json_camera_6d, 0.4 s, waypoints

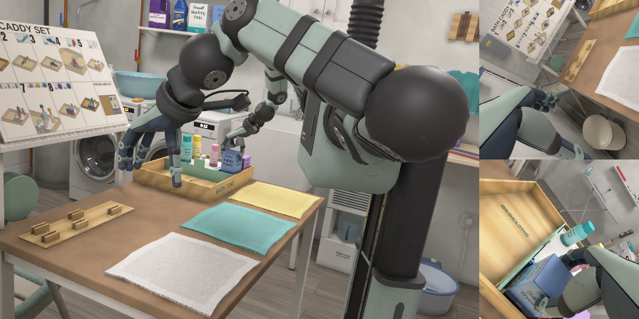R -26 -14 1508, -12 96 26, -91 -21 37, 49, tips 13 8 105, 20 70 105, 5 70 105, -8 36 47. L -130 19 638, -12 96 25, 77 25 -59, 81, tips 13 10 103, 18 -89 104, 3 -89 105, -11 -90 102. Base. Camera 480, 12 -96 -25
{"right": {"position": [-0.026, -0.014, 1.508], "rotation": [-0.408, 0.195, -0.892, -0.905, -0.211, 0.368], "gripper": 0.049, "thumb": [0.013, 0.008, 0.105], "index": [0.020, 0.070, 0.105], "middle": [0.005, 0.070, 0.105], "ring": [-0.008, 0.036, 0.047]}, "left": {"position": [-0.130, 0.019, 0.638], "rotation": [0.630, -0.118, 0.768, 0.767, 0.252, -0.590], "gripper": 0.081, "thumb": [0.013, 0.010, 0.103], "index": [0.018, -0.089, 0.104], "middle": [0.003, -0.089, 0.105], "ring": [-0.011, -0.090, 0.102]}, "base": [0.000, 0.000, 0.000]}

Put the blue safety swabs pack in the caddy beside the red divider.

{"right": {"position": [-0.028, -0.004, 1.510], "rotation": [-0.417, 0.194, -0.888, -0.901, -0.214, 0.376], "gripper": 0.035, "thumb": [0.015, 0.032, 0.100], "index": [0.020, 0.058, 0.104], "middle": [0.005, 0.057, 0.102], "ring": [-0.008, 0.035, 0.047]}, "left": {"position": [-0.130, 0.019, 0.638], "rotation": [0.630, -0.119, 0.768, 0.767, 0.253, -0.590], "gripper": 0.081, "thumb": [0.013, 0.010, 0.103], "index": [0.018, -0.089, 0.104], "middle": [0.003, -0.089, 0.105], "ring": [-0.011, -0.090, 0.102]}, "base": [0.000, 0.000, 0.000]}
